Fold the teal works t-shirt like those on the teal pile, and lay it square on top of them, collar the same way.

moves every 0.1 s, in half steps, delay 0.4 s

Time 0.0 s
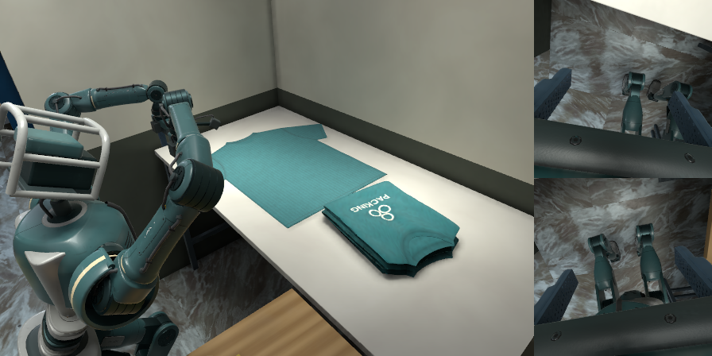C533 R436641467500600500562500422110e455601396 L399659546501600500562499422110e325608534

hold
E492510
E472536
E447568
E427593
E421600
E433584
E458553
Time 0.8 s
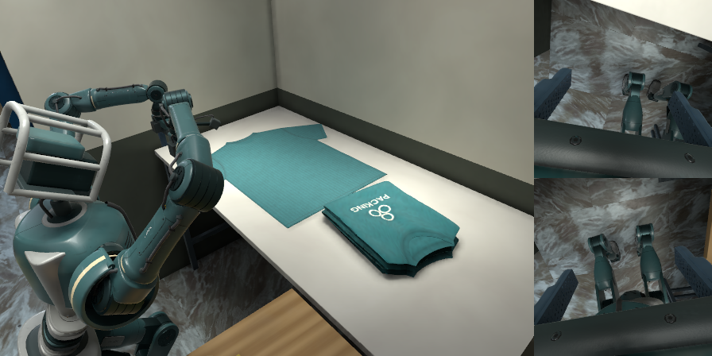C533 R436641467500600500562500422110e455601396 L399659546501600500562499422110e325608534

hold
hold
hold
hold
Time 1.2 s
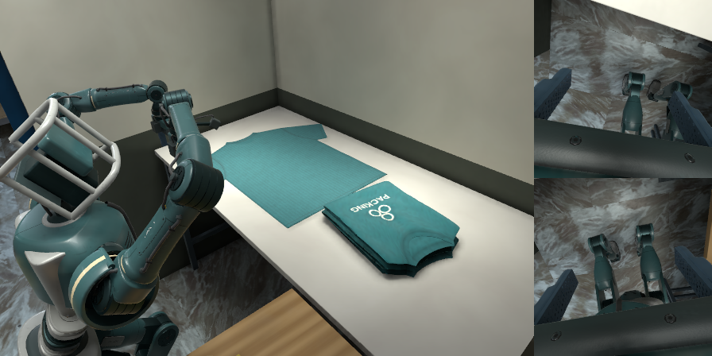C533 R436641467500600500562500422110e455601396 L399659546501600500562499422110e325608534

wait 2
R500498500 L500498500
R500492500e500492500 L500492500e500492500
R500478500e500478500 L500478500e500478500
R500464500e500464500 L500464500e500464500
R500452500e497456501 L500452500e501456498
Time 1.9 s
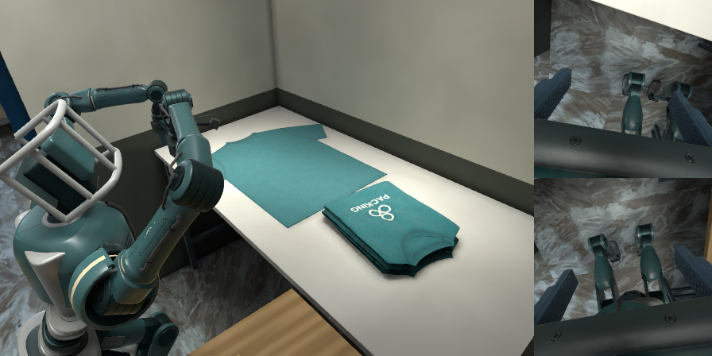C533 R436641467500600500562500422110e455601396 L399659546501600500562499422110e325608534

R500450500e497456501 L500450500e501456498
R500452500e499458502 L500452500e501458498
R500458500e500460500 L500458500e500458500
R500462500e500460500 L500460500e500458500
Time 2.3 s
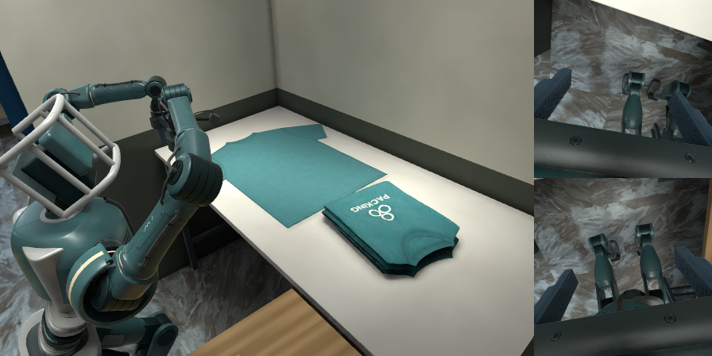C533 R436636467500600500562500422110e455597396 L399654546501600500562499422110e325604534

R500462500e500460500 L500462500e500460500
R500460500e500460500 L500460500e500460500
R500460500e500460500 L500462500e500460500
R500462500e500460500 L500462500e499462502
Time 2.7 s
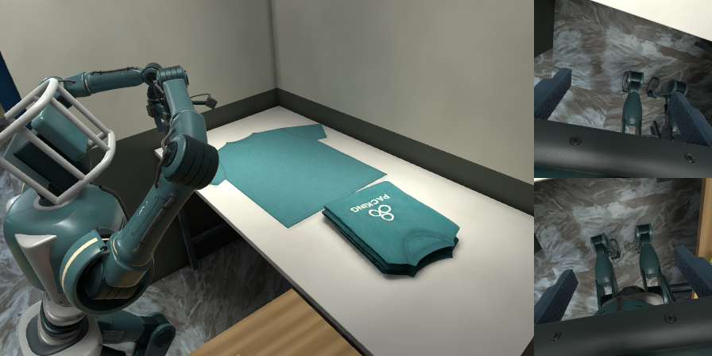C533 R436626467500600500562500422110e455588396 L399643546501600500562499422110e325594533

R500464500e502460501 L500464500e499462502
R500472500e504462499 L500470500e499462504
R500484500e503476499 L500484500e499476502
hold
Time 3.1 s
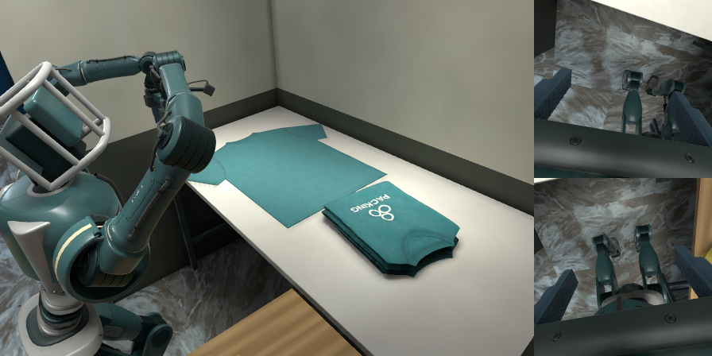C533 R436617466500600500562500422110e455579396 L399635546501600500562499422110e325585533

hold
hold
hold
hold
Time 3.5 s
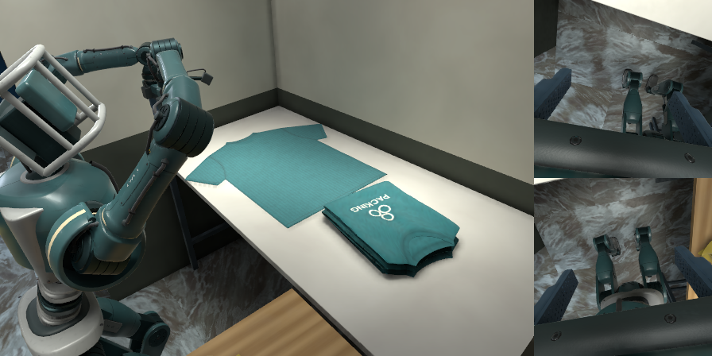C533 R436611467500600500562500422110e455571396 L399629546501600500562499422110e325578534

L500500500 B502502500
B506507498
B511514496
B516521495
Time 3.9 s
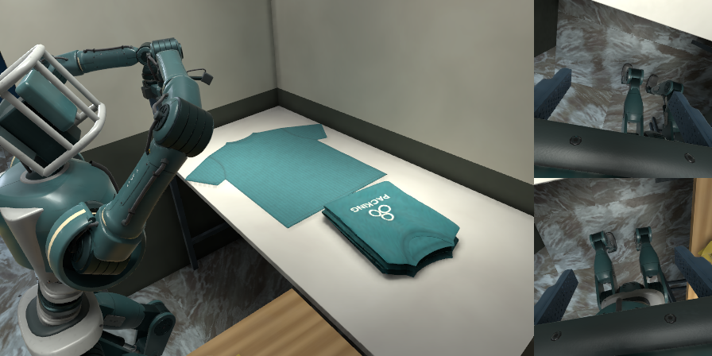C533 R436611467500600500562500422110e455571396 L399629546501600500562499422110e325578534

B521527494
B524531493
B526533493
B526533493
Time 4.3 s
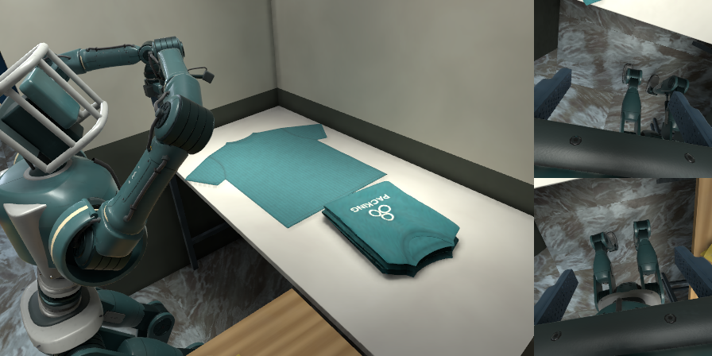C533 R436611471500600500562500421110e455571399 L400629551501600500562500421110e325578538

B525532493
B523529493
B520525494
B516520495
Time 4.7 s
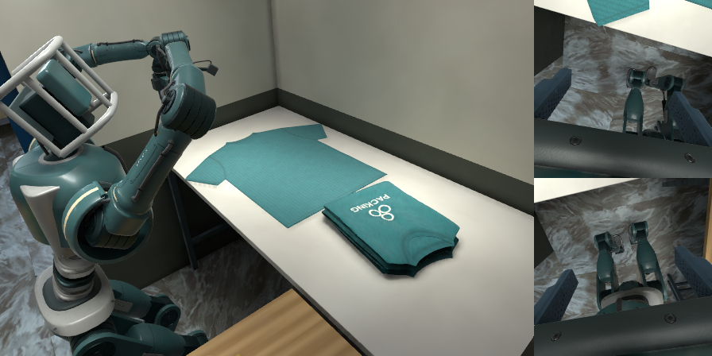C533 R437611487500600500560500420110e454571413 L402629568501600500560499420110e327578555

B510513497
B505506499
hold
hold
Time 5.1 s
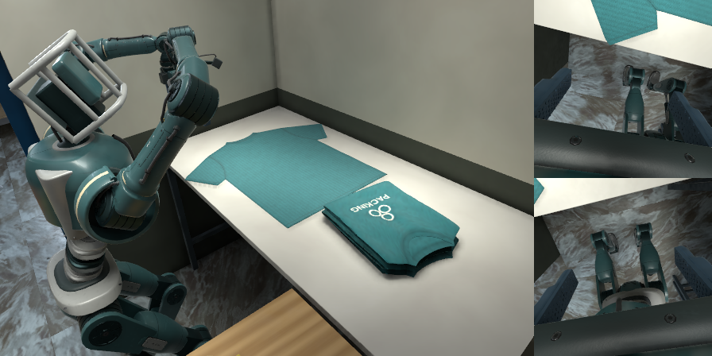C533 R438611500500600499559499419110e454571428 L405629581501600500559499419110e330578572

hold
hold
hold
E513486
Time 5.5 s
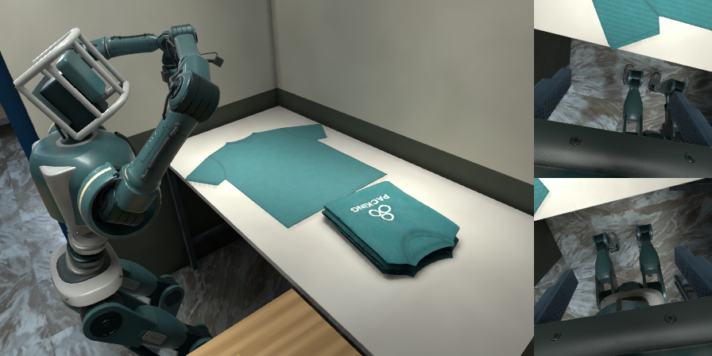C533 R439611503500600500558500419110e454571432 L406629585501600500558499419110e331578576

E536461
E561433
E573420
E565428
E541454
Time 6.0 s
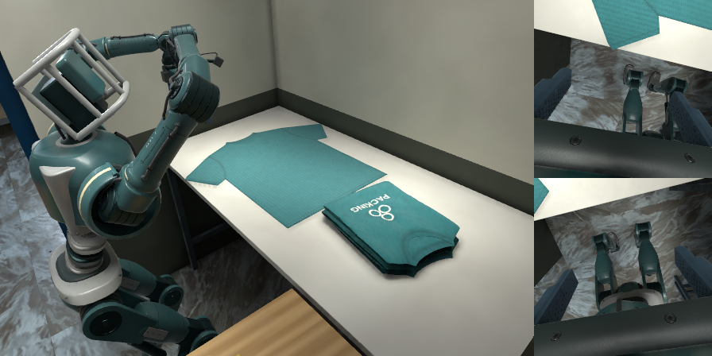C533 R439611503500600500558500419110e454571432 L406629585501600500558499419110e331578576

hold
hold
hold
hold
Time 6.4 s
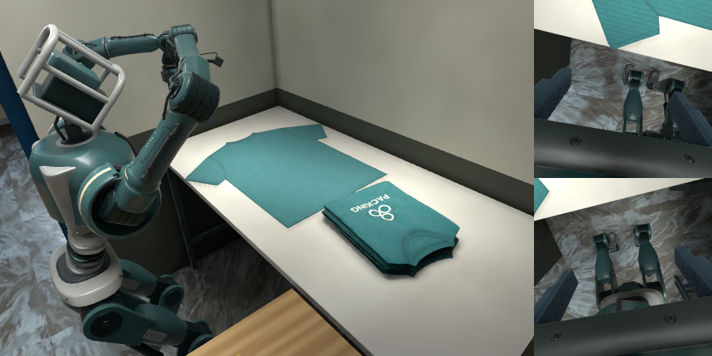C533 R439611503500600500558500419110e454571432 L406629585501600500558499419110e331578576

hold
hold
hold
hold
L499498504500500497500
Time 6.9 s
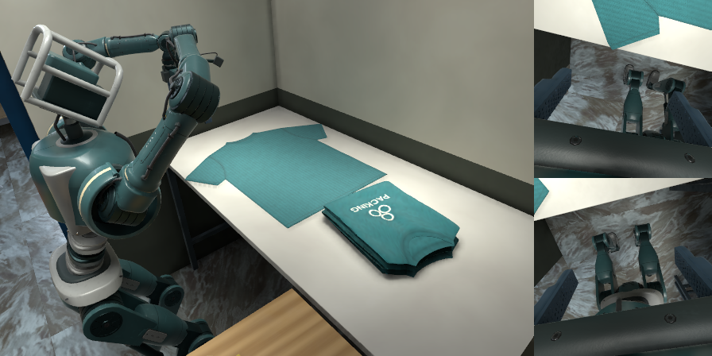C533 R439611503500600500558500419110e454571432 L406629585501600500558499419110e331578576

L497494508502498494500
L497492510503498490500e479496495
L496490512504498488500e476494493
L496488517505498486500e471496492
L493486520504498483500e466500493
L492484521504496481500e460502491
L493480524505496476500e455504490
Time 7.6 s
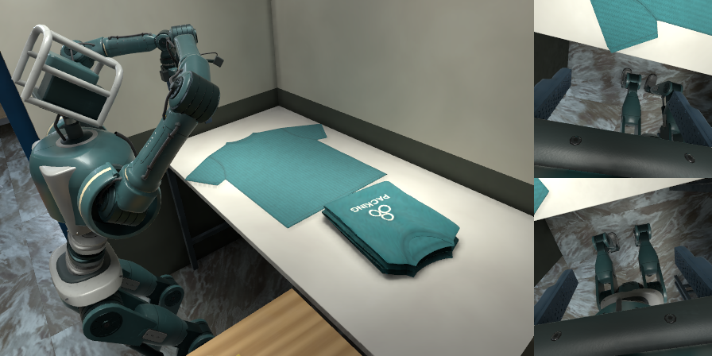C533 R439611503500600500558500419110e454571432 L405628586505600501559498419110e328578576

L493478524506498475500e451506490
L491478526507498473500e448508490
L491476526506498470500e445512490
L493474524506498467500e444518489
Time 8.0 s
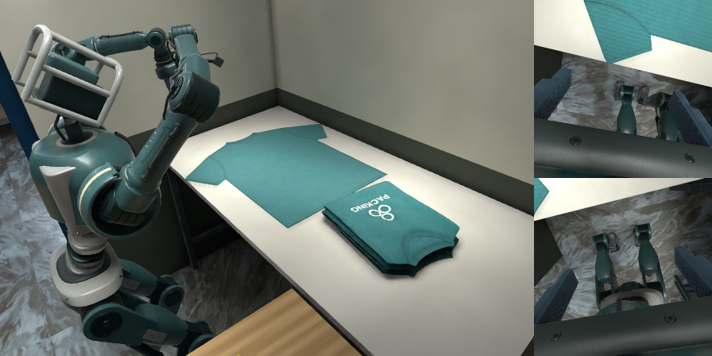C533 R439611503500600500558500419110e454571432 L404625590517598504560493420110e321578574

L494472523507498463500e442524488
L495470521507500463500e443530491
L496468519508500461500e444534492
L494468518508500461500e446538493
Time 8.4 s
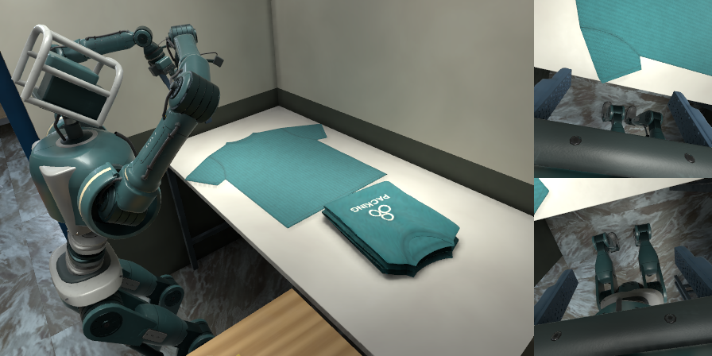C533 R439611503500600500558500419110e454571432 L402620596537592509559484421110e310580572

L494472515508502461500e449546496
L494480515507500463500e455550497
L493496517502498467500e460556501
L490516517497496476500e470560508
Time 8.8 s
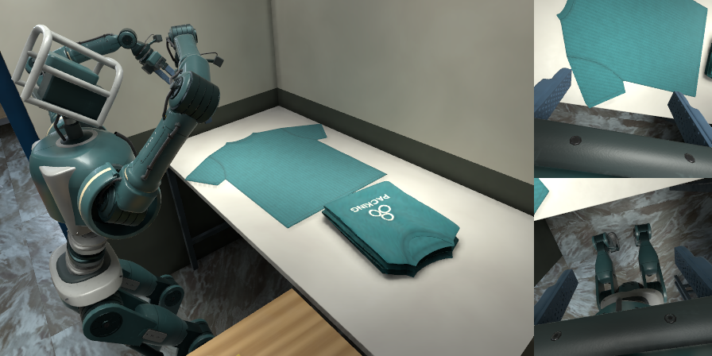C533 R439611503500600500558500419110e454571432 L401613601561578514553472420110e298586570

L489544519493496485500e476564513
L490570517486494495500e486564517
L492590511482494504500e494560518
L495604504482494512500e503556520
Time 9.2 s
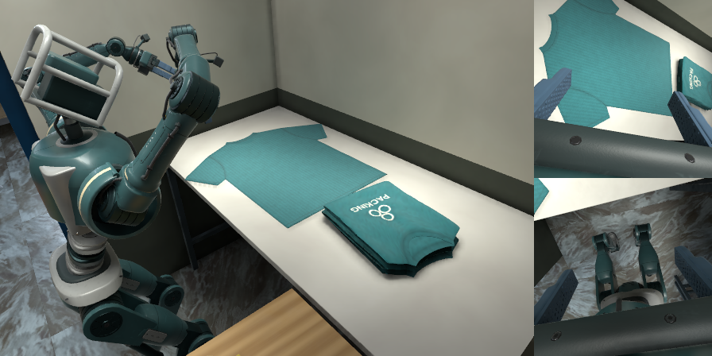C533 R439611503500600500558500419110e454571432 L399609604580557517544462419110e287597570

L501610496483496517500e511552523
L507608487483498520500e517554527
L512604479485500521500e522548528
L515598472488502521500e525540527
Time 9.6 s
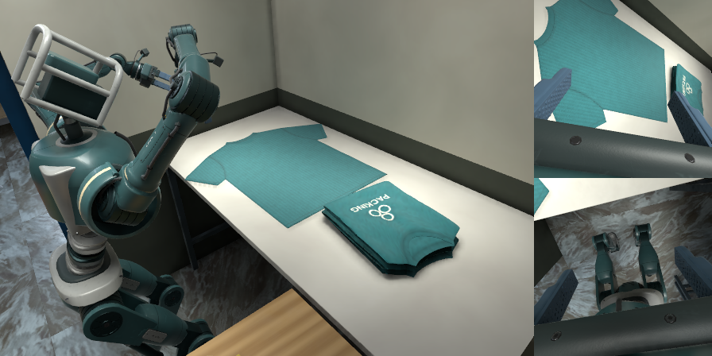C533 R439611503500600500558500419110e454571432 L397623608583554515545453424110e284611573

L517594466489504522500e530534526
L518586464492506521500e533530526
L518580461497508522500e534528524
L516572460499508522500e537524524
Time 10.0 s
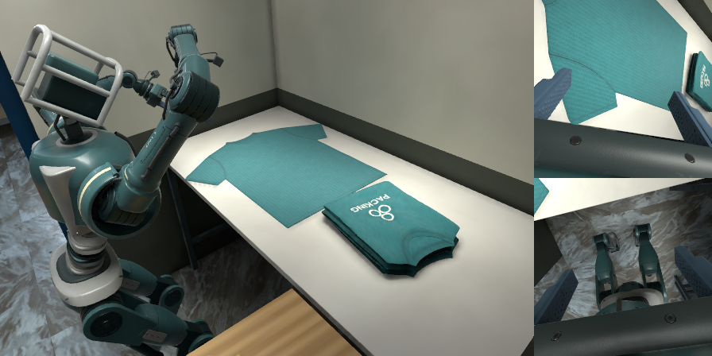C533 R439611503500600500558500419110e454571432 L399646606575566509552450431110e287622578

Re503498500 L514566463502508521500e538512522
L512560467505506521500e538506522
Re500502500 L510554468508508520500e539500521
L506550470508508520500e538500520
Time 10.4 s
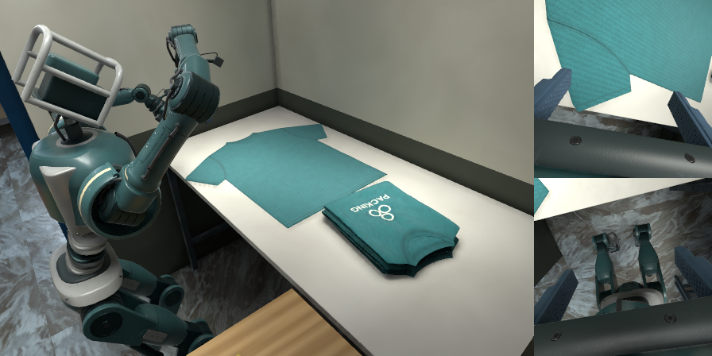C533 R439611503500600500558500419110e454571432 L402663599565576503557454432110e294629584

L501540478510506517500e534496517
L498536482512506518500e531494515
Re499500502 L499530487513506517500e531488512
L497528490512506514500e529490508
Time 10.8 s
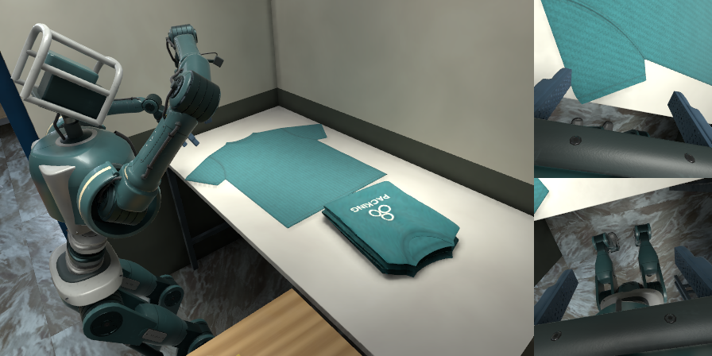C533 R439611503500600500558500419110e454571432 L406676591552585501559465428110e303631588

Re499500502 L496522495512504511500e524488507
L494518498512502511500e523488506
L494514501510502510500e519486504
L496512499509504509500e517488504
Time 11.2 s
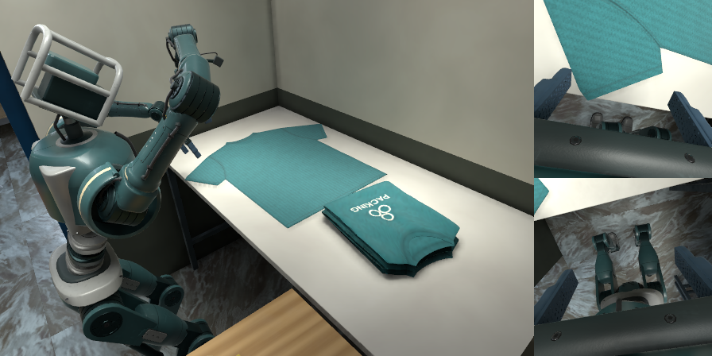C533 R439611503500600500558500419110e454571432 L406685587541591506559479422110e310629591

L496508502508502506500e518492503
L496506502507502505500e509492501
L497506500505502503500e509494501
L497504500505500503500
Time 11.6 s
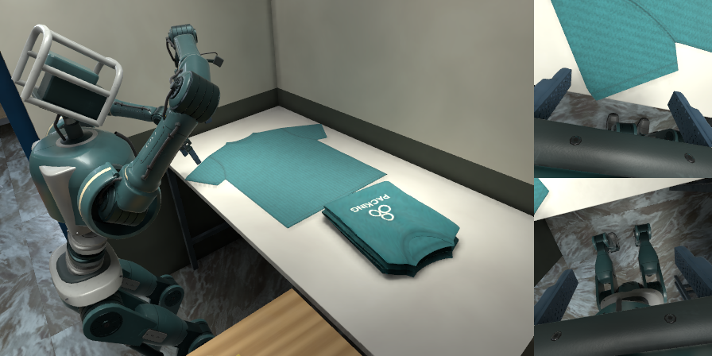C533 R439611503500600500558500419110e454572432 L405690586532594514559492419110e315626593

hold
hold
hold
R522532501502500497495
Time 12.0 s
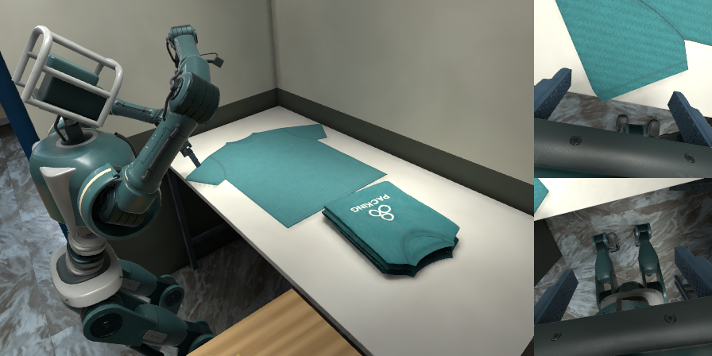C533 R439611503500600500558500419110e454572432 L405692586529594519557499418110e317625593

R542562503505500493490
R552576503505500493500
R552574503505500493495e526526484
R549574503506500492500e523524485
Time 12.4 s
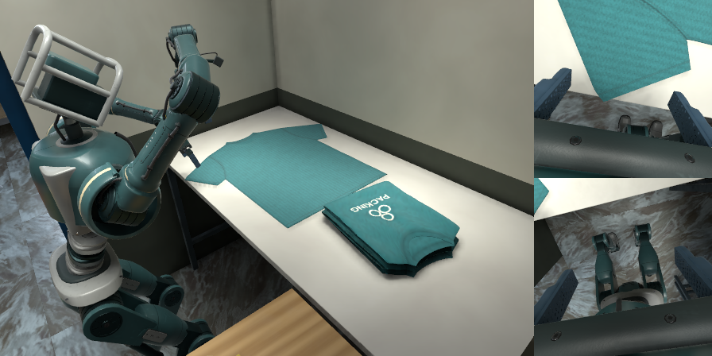C533 R439611503500600500558500419110e454571432 L404692586528594520558500418110e318625593

R549574503506500492495e525526486
R549574503507500493500e525530489
R549574503506500492495e523530489
R549572503506500492500e520530492
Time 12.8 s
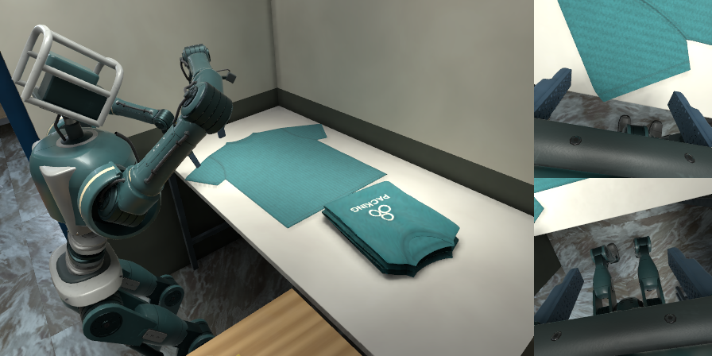C533 R449626504505600503558499419095e460577429 L404692586528594520558500418110e318625593

R549572503506500492495e522532493
R549572503506500492500e521532495
R551574504506500492495e520532497
R551574504506500492500e518532498
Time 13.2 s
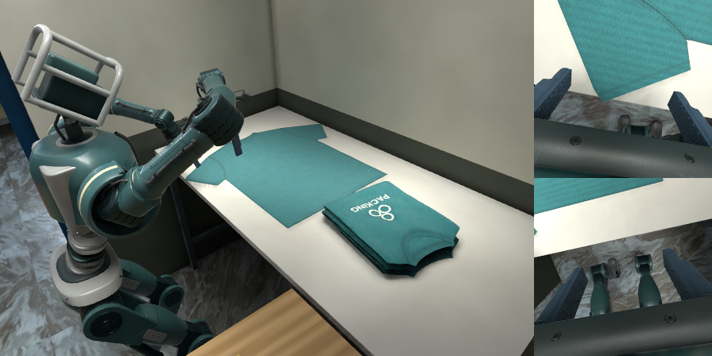C533 R459642505511599507558500419085e465583427 L404692586528594520558500418110e318625593

R549572503506500495495e518532498
R549572503506500495500
R550574502506500492495 L500500500
R549574503506502492500
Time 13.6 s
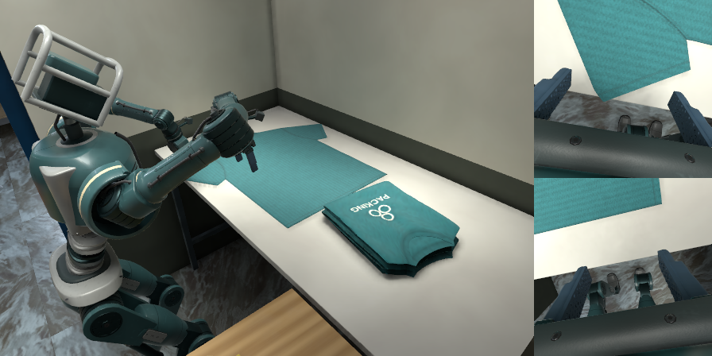C533 R469656506516598511558500419076e470591426 L404692586528594520558500418110e318625593

R551572504506502492495
R551572504506500492500
R547568504506500492500e516552502
R528542503e512542497
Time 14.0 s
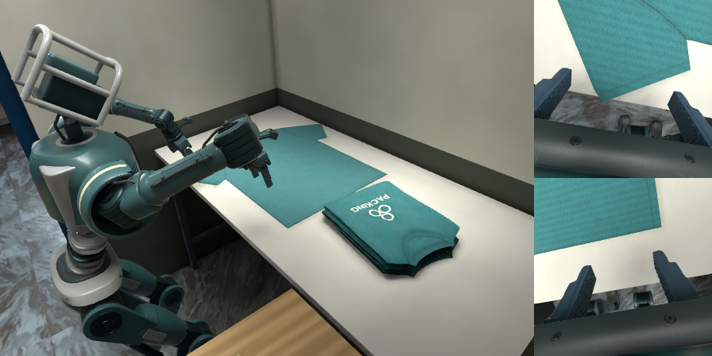C533 R482674506522596515558500419065e474598427 L404692586528594520558500418110e318625593

R509514501e505518496
Re500500497
hold
hold
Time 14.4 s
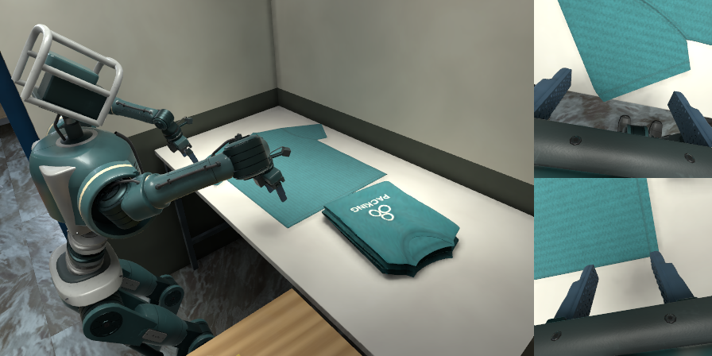C533 R492690507527594519557500418060e477608428 L404692586528594520558500418110e318625593

R500514500 L500514500500500500487
R500530500 L500530500500500500475
R500536500 L500538500
R498536499 L500536497500502500476
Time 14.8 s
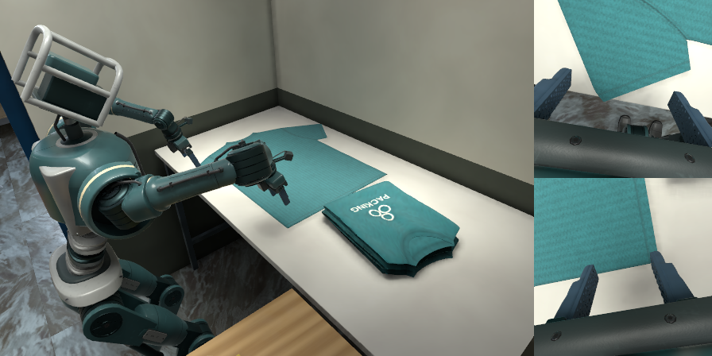C533 R493692507528594519557500418060e478610428 L404692586528594520558500418110e318625593

R498534499503498500500 L500534497
R500536500 L500536500500500500481
R500534500500500500500 L500536500
R500532500 L500532500
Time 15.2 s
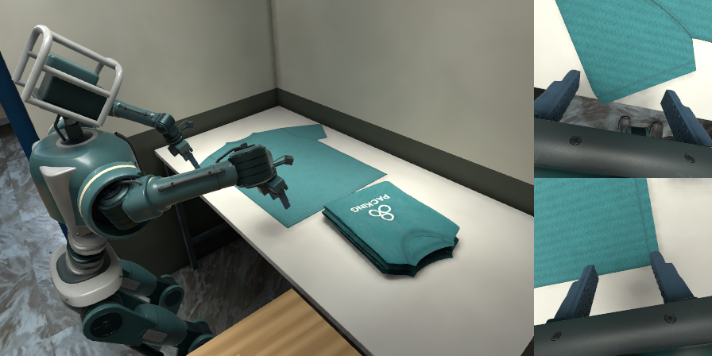C533 R493697507528594519557500418060e478613429 L404697587528594520558500418088e319626594

R500520500 L498520499e506500502
Re502512497
hold
hold
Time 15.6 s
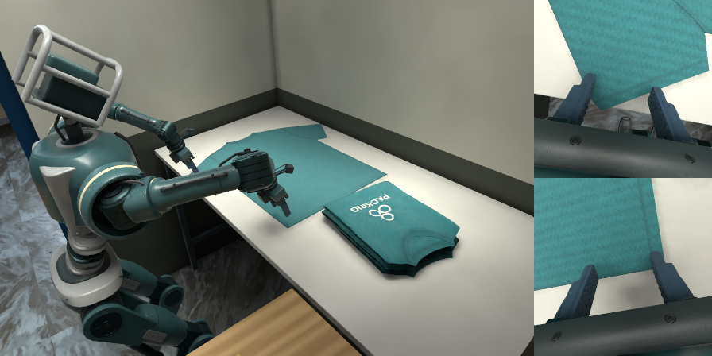C533 R493705507528594520558500418060e479617430 L405705586528594520557500418060e321629594

R500500500
R500504500 L500504500
R500508500 L500508500
R500510500 L500510500
